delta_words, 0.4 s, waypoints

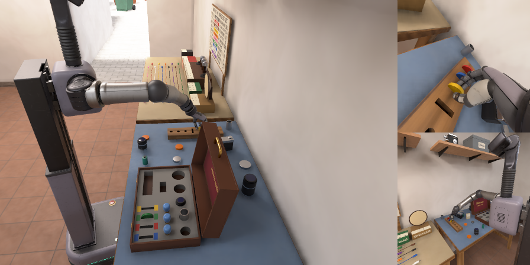R 37 756 1179, 0 100 0, 99 0 13, 16, tips 13 25 104, 20 53 105, 5 54 105, -8 34 56. Base. Camera 803, 2 56 83, 100 -4 0

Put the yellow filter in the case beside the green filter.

R down 1 tipaway 0 close 7t500503500i500496500m500496500r500500500 B500500500
